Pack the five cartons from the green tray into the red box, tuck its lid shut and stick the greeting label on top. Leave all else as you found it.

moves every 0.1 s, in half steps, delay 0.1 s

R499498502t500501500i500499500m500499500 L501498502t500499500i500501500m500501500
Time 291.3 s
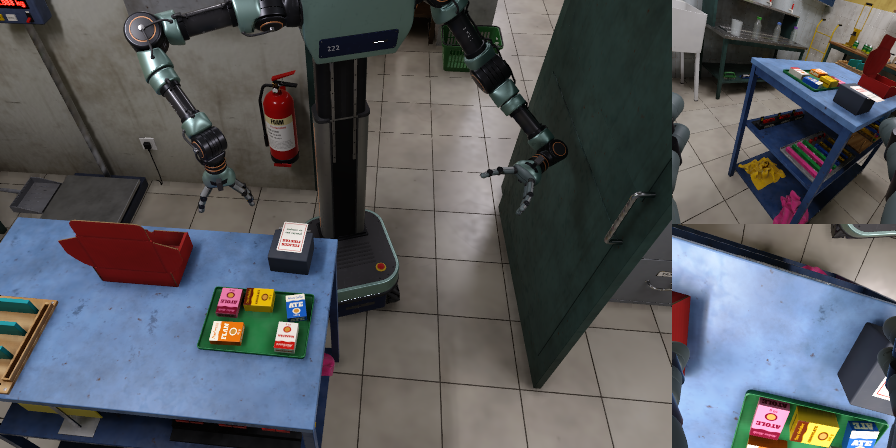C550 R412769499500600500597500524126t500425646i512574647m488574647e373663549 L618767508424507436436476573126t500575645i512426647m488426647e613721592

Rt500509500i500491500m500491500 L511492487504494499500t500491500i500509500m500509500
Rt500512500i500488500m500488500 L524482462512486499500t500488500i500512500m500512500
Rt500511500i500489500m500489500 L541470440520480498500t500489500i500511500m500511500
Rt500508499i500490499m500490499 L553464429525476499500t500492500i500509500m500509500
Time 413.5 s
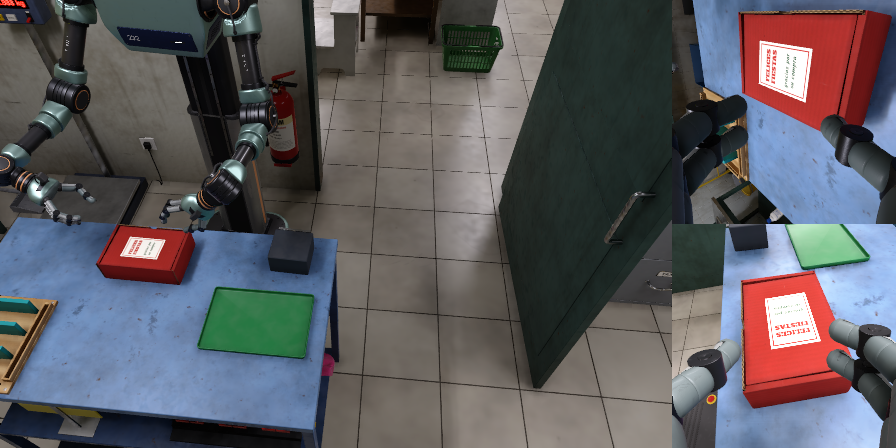C550 R311762487586547480477500403059t500461645i512538647m488537647e285725575 L383762474429569508569572493049t500534646i512467647m488467647e437728548

done
